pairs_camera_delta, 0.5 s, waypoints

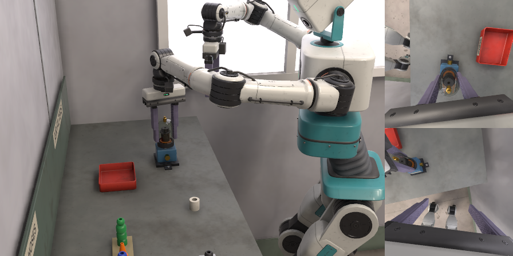R 69 -142 1727, 1 92 39, 20 -39 90, 128. L -88 27 1614, 1 92 39, -92 17 -36, 51. Camera 748, -1 -92 -39

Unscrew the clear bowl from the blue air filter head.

R: position x=+0 y=+0 z=+0 | L: position x=+0 y=-3 z=-1 rotation rx=-0.6 ry=-58.0 rz=-24.8 grip=-10
